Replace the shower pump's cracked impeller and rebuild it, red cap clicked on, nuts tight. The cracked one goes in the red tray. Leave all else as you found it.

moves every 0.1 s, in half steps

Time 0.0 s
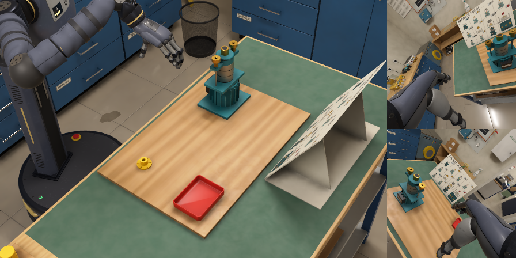C544 R469733564500600500596500473096t515488623i521606624m504606625r487607622l472604602e382715529 L498732680500600500404500526096t515512623i521394624m504394625r487393622l472396602e449722753

hold
B504500499
B516500498
B530500497
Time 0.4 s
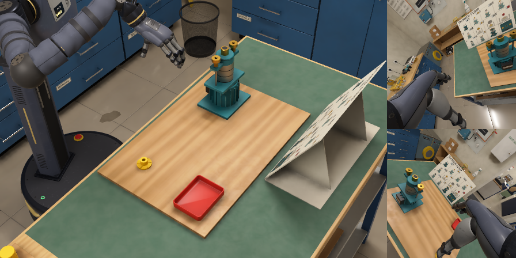C544 R471732562501600500596499473096t515488623i521606624m504606625r487607622l472604602e385715528 L501731679501600500404501527096t515512623i521394624m504394625r487393622l472396602e452722752

B543500495
B552500494
B555500493
B553500493
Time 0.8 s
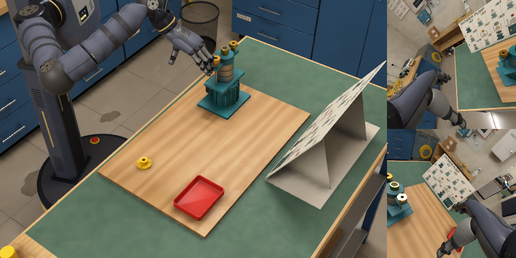C544 R493733554500600500596500471096t515488623i521606624m504606625r487607622l472604602e403715521 L525732669500600500404500528096t515512623i521394624m504394625r487393622l472396602e474722745

B548500493
B538500495
B524500497
hold
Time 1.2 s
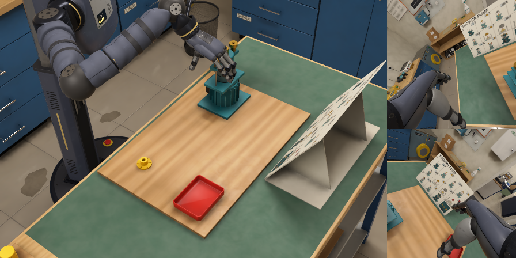C544 R506734548499600500595501470096t515488623i521606624m504606625r487607622l472604602e417715516 L539733663499600500404499530096t515512623i521394624m504394625r487393622l472396602e491722738

hold
hold
hold
hold
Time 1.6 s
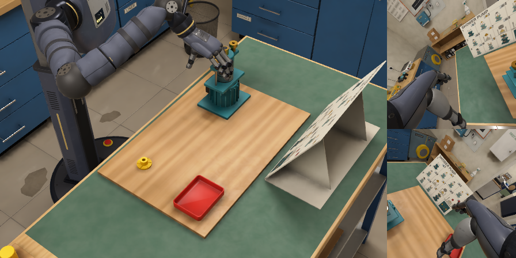C544 R504732548500600500595500470096t515488623i521606624m504606625r487607622l472604602e417715516 L537732664500600500404500530096t515512623i521394624m504394625r487393622l472396602e492722738

hold
hold
hold
hold
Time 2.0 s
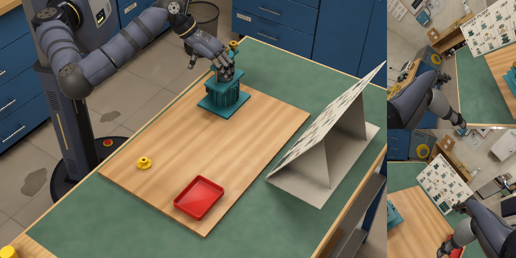C544 R505733548500600500595500470096t515488623i521606624m504606625r487607622l472604602e417715516 L537732664500600500404500529096t515512623i521394624m504394625r487393622l472396602e492722738

hold
hold
Rr500498500
Ri501500500m501500500r500475500l501490505
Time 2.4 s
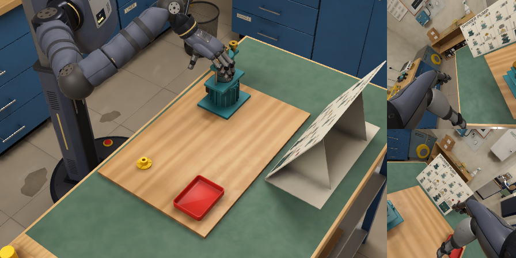C544 R505733548500600500595500470096t515488623i521606624m504606625r487604622l472604602e417715516 L538732663500600500404500529096t515512623i521394624m504394625r487393622l472396602e491722739

Ri502500500m502500500r501445484l504460505
Ri502500500r502442458l507438483
Rr502464448l506449456
Rr501489463l503477457
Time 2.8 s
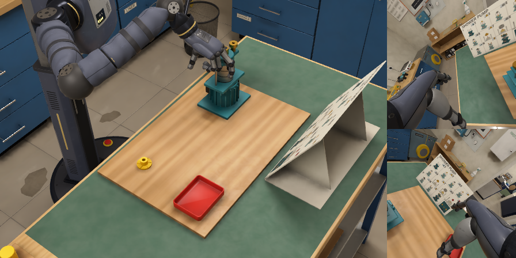C544 R505733548500600500595500470096t515488623i523606624m506606625r489541575l479538575e417715516 L538732664500600500404500529096t515512623i521394624m504394625r487393622l472396602e491722739

R500500500r501499485l500499475
Rr501500496l500501494
R499500503500504500500t500505501i500492501m500495500l500501496 L494500505
R502502513500516500500t500512501i500485501m500488500r500500499 L478500523500504500500
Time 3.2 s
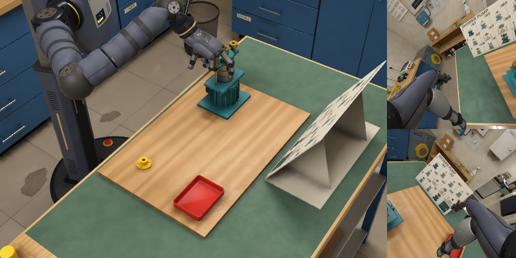C544 R505733549500600500595500467096t515491624i523600625m506603625r490540567l478539561e418715516 L536732664500600500405500530096t515512623i521394624m504394625r487393622l472396602e491722739

R502504521500530500500t500512501i501486500m500488500 L461500542500506500500
R501506529500536500500t500513500i501489500m500488500 L449500558500506500500
R502506530498536501500t500512500i500488500m500488500 L443498565500508500500
R503504528498536501500t500513500i500487500m500488500 L442498563500510500500
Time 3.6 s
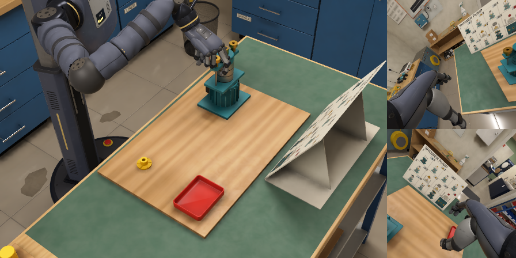C544 R505734555500600500583500444062t515508624i524582625m506586625r490540566l478539559e424713520 L525732677501600500406501535096t515512623i521394624m504394625r487393622l472396602e483723751

R503504523500536500500t500512500i500488500m500488500 L443500560501508502500
R503506523500536500500t500511500i500489500m501488500e534486523 L442500559501508502500
R502508526500536500500t500510500i500495500m501488500e534476527 L443500560499508503500
R503506528500536500500t500508500i500496500m500495500e533468530 L444500562499508503500
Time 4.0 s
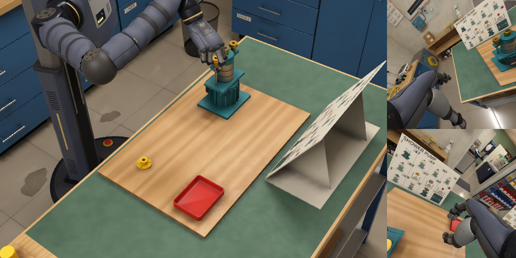C544 R506736560500600500564500423035t515521624i524571625m507571625r490540566l478539559e432710525 L513732690500600500409500541096t515512623i521394624m504394625r487393622l472396602e469723765

R503504528498536501500t500503500m500496500e532466531 L445498560500508500500
R502506526498536501500t500499500i500499500m500499500e531466534 L452498551500508500500
R501508524500536500500t501509498i499494499m500493498r500500499l501500499e529468535 L462500540501506502500
R503506523500536500500t500501500i500499500m500499500r499500500l501500500e530472536 L479500520
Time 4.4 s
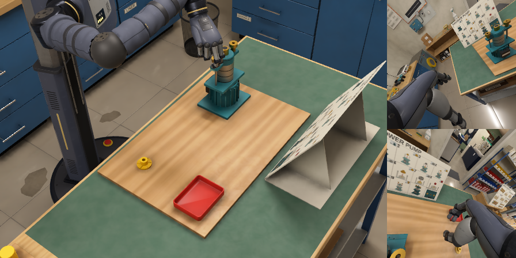C544 R506737566500600500541500409025t516527624i523567625m506567624r490540565l479539559e438703532 L503732700500600500411500545096t515512623i521394624m504394625r487393622l472396602e452721775

R506506524500536500500t500510498i499495499m500495499r500500499l500500499e529470539 L496500505
R506508524500536500500t499497501i500503501m500502501r500500501l500500501e527470540
R504508525501536502500e524466542
R502506526501536502500e521462545
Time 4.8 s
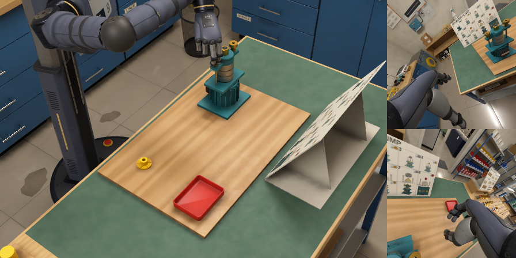C544 R507739571500600500514500401027t515526624i523569626m506568625r490540566l479539560e444696541 L503732700500600500411500545096t515512623i521394624m504394625r487393622l472396602e450721776

R500504527500536500500e519466546
R502504526500536500500m500501500e519470546
R504506525500536500500e517472545
R504506525500536500500e517476547
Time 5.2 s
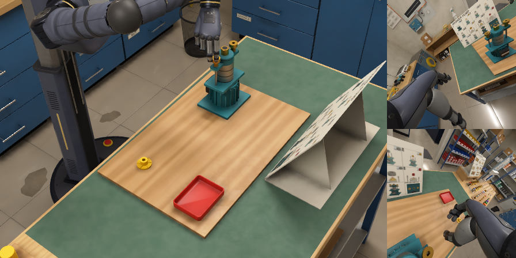C544 R508740577500600500486500401029t515525625i523569626m506569625r490540566l479539560e449689551 L503732700500600500411500545096t515512623i521394624m504394625r487393622l472396602e451721776

R504506525500536500500e517482547
R502504526500536500500e517484547
R502506526500536500500e516486548
R503506523500536500500e515490546
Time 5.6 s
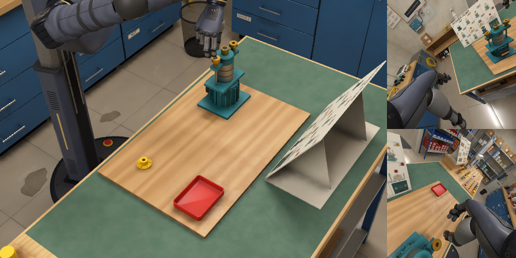C544 R509741582500600500459500409029t515525625i523569626m506569625r490540566l479539560e452685562 L503732700500600500411500545096t515512623i521394624m504394625r487393622l472396602e451721776

R503506523500536500500e515492546
R502506526500536500500e513492547
R502508526502536499500e512496546
R502508526502536499500e512498546
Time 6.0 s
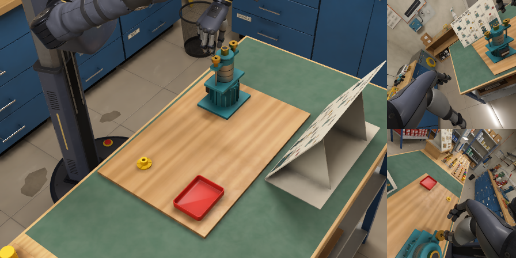C544 R509743588500600500436500423029t515525625i523569626m506569625r490540566l479539560e455684572 L503732700500600500411500545096t515512623i521394624m504394625r487393622l472396602e451721776

R503510523500534500500e513502543
R502518521500530500500e515514528
R501528515501524502500e514522513
R501524506501512502500e511518503
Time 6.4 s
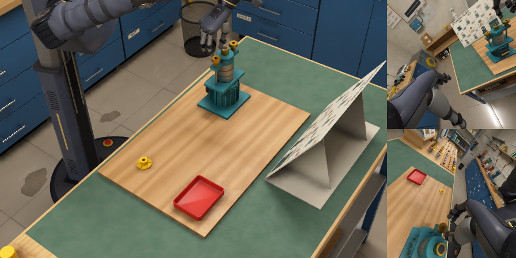C544 R510747592500600500421500438029t515525625i523569626m506569625r490540566l479539560e458687579 L503732700500600500411500545096t515512623i521394624m504394625r487393622l472396602e451721776

R500512500500504500500e505510497
hold
R498500501
hold
